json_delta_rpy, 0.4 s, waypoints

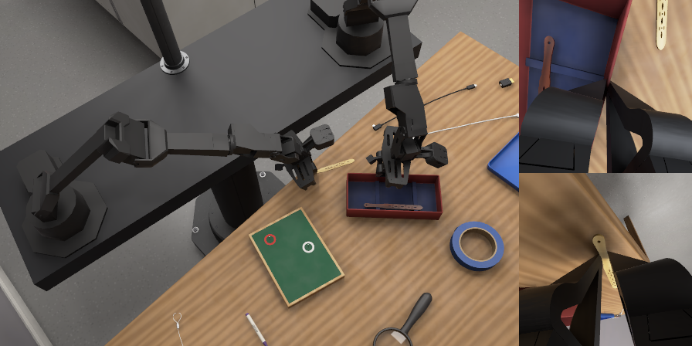R 316 118 15, 13 44 -89, -97 26 -1, 8. L 434 234 45, -14 -17 -98, -78 62 0, 2. Camera 807 -236 1147, -44 18 -88, 55 83 -10

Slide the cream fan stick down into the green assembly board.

{"right": {"position": {"x": 1.7, "y": -4.2, "z": 0.5}, "rotation": {"roll": -0.4, "pitch": 0.1, "yaw": -0.2}, "grip": 0.04}, "left": {"position": {"x": 0.1, "y": 0.0, "z": 0.1}, "rotation": {"roll": 0.0, "pitch": -0.1, "yaw": 0.0}, "grip": 0.00}}
